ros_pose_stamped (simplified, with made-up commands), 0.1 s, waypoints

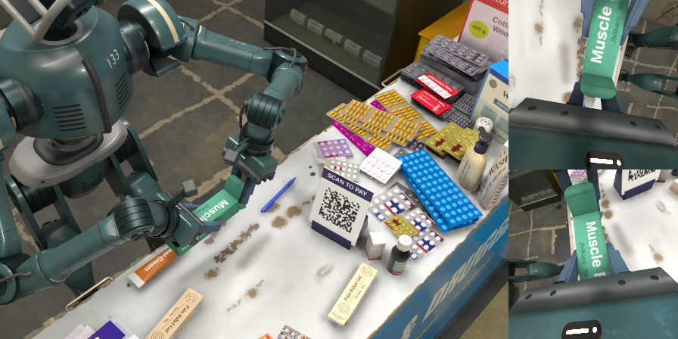R 429 39 1000, 1 77 -64, 100 -2 0, 47. L 432 125 1010, -2 -31 -95, -100 4 0, 26. Base. Camera 1018 -436 1955, -47 49 -73, 70 72 3
right_pose: {position: {x: 0.4289, y: 0.0392, z: 1.0003}, orientation: {x: -0.645, y: -0.635, z: -0.302, w: 0.298}}
right_gripper: {position: 0.0465}
left_pose: {position: {x: 0.4324, y: 0.1253, z: 1.0096}, orientation: {x: 0.685, y: -0.711, z: 0.108, w: 0.116}}
left_gripper: {position: 0.0262}
base: {forward: 0.0000, left: 0.0000, turn_left: 0.000}

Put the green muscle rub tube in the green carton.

right_pose: {position: {x: 0.4292, y: 0.0399, z: 1.0006}, orientation: {x: -0.645, y: -0.636, z: -0.301, w: 0.299}}
right_gripper: {position: 0.0439}
left_pose: {position: {x: 0.4321, y: 0.1258, z: 1.0099}, orientation: {x: 0.688, y: -0.709, z: 0.108, w: 0.115}}
left_gripper: {position: 0.0352}
base: {forward: -0.0006, left: -0.0002, turn_left: 0.000}
